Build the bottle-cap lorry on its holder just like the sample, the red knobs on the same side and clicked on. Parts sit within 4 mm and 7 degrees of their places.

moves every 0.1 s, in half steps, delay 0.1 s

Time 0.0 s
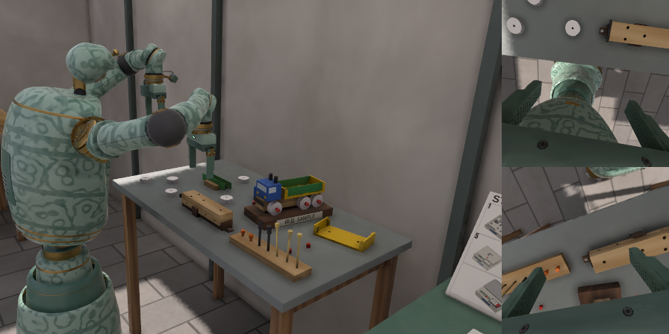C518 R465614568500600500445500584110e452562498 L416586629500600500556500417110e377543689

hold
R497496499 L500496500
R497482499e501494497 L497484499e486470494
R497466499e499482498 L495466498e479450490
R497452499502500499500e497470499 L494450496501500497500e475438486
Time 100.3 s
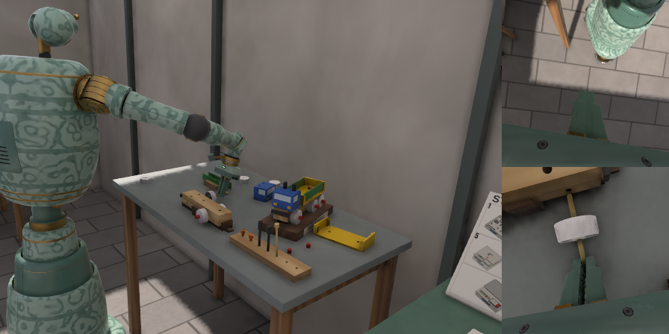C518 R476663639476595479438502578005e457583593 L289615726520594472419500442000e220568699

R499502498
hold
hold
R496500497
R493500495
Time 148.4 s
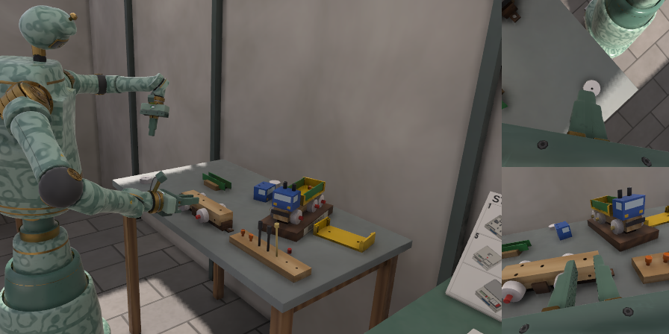C518 R461637567575517563565494424023e398594473 L398615685491594467403499526000e335569721

B522468500
B525464501
B527461501
B529458500
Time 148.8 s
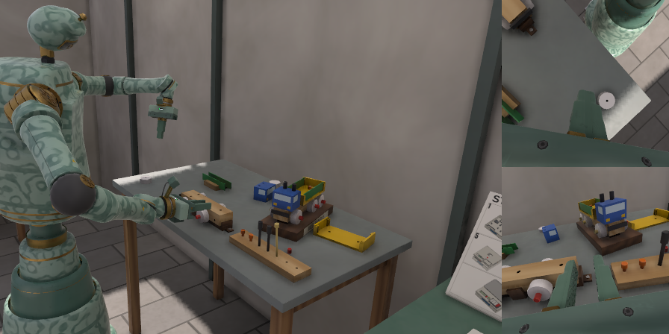C518 R472637557575517564565494424023e410594463 L410615675491594467403499526000e346569711

B530456500
B530456501
B530456501
B530457500
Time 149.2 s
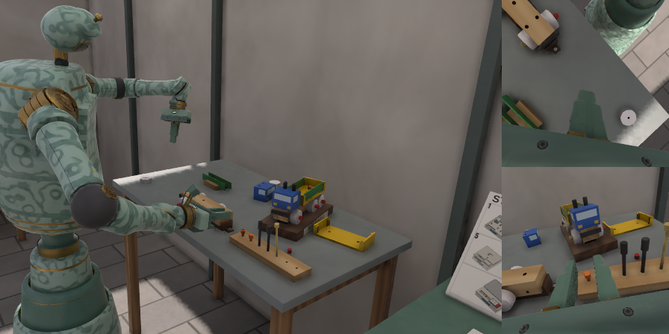C518 R489637543575517564565495424023e426594449 L426615660491594467403499526000e362569697

B528459500
B526462500
B523467501
B520472501
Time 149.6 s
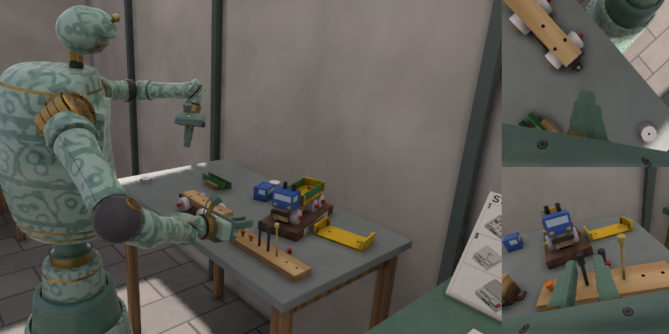C518 R504637529575517564565495424023e442594435 L442615647491594467403499526000e378569683

B516477500
B512482500
B507489500
B503495500
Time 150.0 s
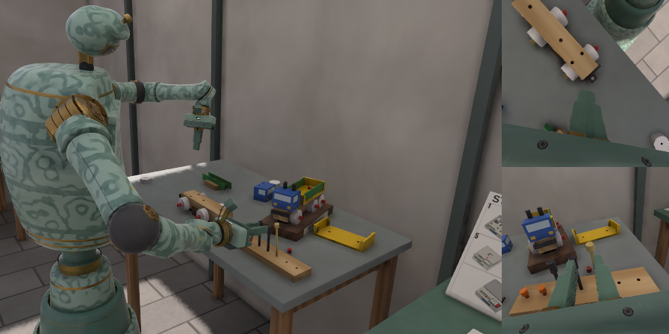C518 R514637521575517564565495425023e451594427 L451615639491594467403499525000e387569675

hold
hold
hold
hold
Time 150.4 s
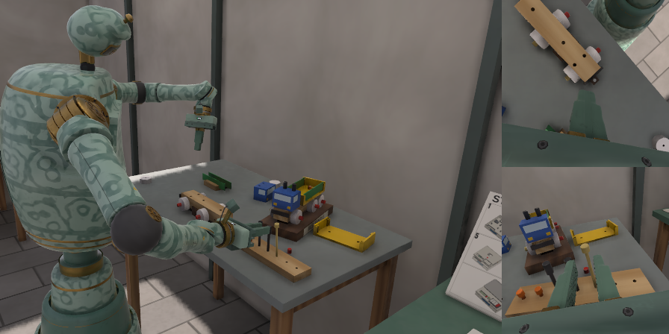C518 R515637521575517564565494425023e452594426 L452615638491594467403499525000e388569674

R502512499
R503522501
R505526502
R504522500
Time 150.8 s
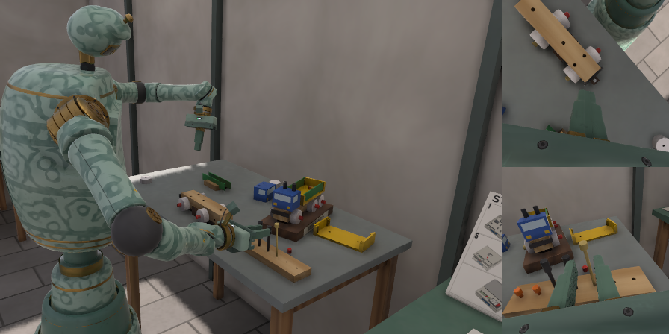C518 R515639521575517564565494425023e452595427 L452615638491594467403499525000e388569674

R502514499
hold
hold
hold
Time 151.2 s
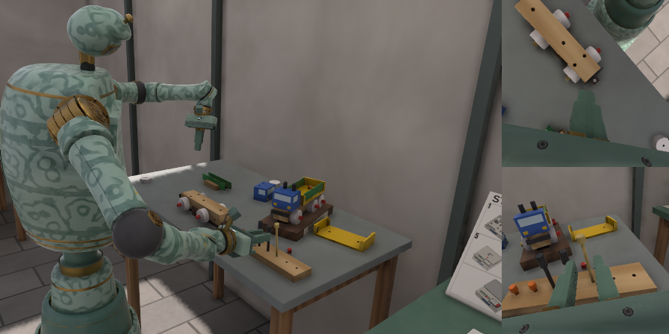C518 R516642521575517564565494425023e452596428 L452615638491594467403499525000e388569674

R509508509
R520514519
R528516526
R528514526
